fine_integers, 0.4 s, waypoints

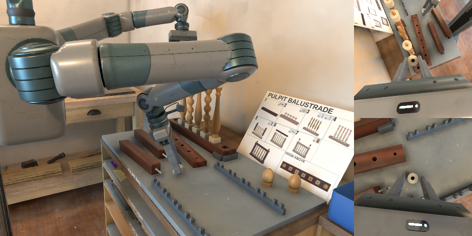R 479 -115 41, 32 -19 -93, -50 -87 1, 54. L 717 244 345, -10 -36 -93, -97 26 0, 35. Base. Camera 33 -869 497, 48 82 -30, 87 -50 3
47917,-11529,4147,28858,-7669,5528,5380,71652,24395,34462,17153,-22359,3347,3477,0,0,0

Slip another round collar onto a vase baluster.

47888,-11504,3752,28879,-7684,5646,5380,71604,24415,31266,17136,-22329,3329,2155,-2,5,2
